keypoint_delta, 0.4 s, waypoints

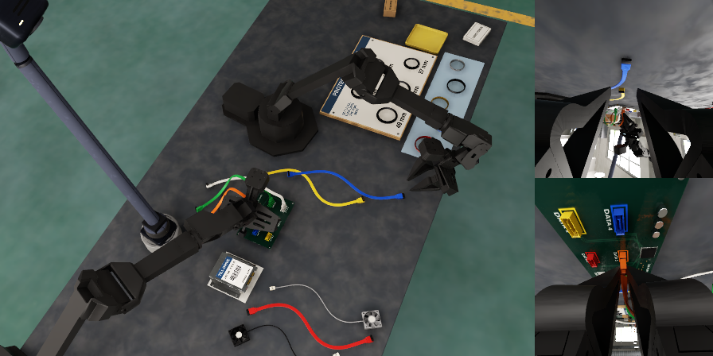R -102 1195 645, 26 83 49, -89 2 45, 5. L 286 1170 702, -69 72 -7, 11 1 -99, 29. Camera 1234, -6 85 53, 100 7 0

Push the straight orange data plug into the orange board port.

R503497506490506492499506487 L500500500500500500500500500
